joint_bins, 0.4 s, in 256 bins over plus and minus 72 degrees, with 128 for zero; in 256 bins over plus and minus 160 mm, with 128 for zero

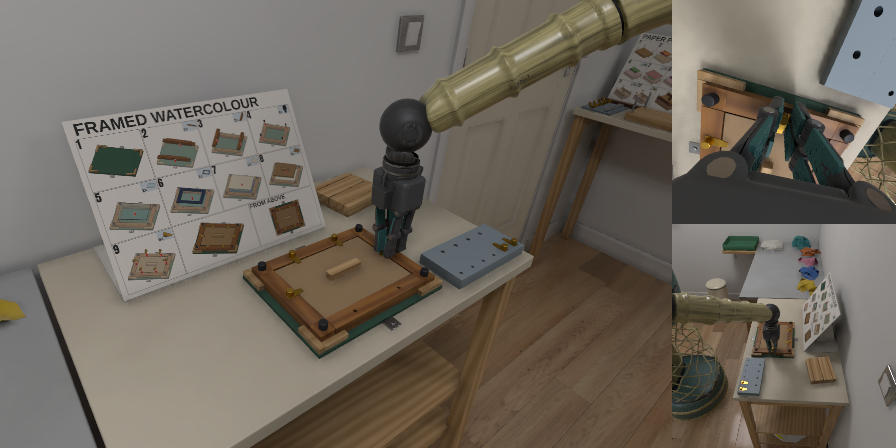R joints 116 39 43 104 105 58 -36, 737 -235 848, 0 -1 -100, -100 3 0, 14. Torso joints 625. Camera 289 323 1316, 63 -58 -52, -65 -76 5

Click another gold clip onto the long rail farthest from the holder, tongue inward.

129 128 128 128 128 129 128 52 129
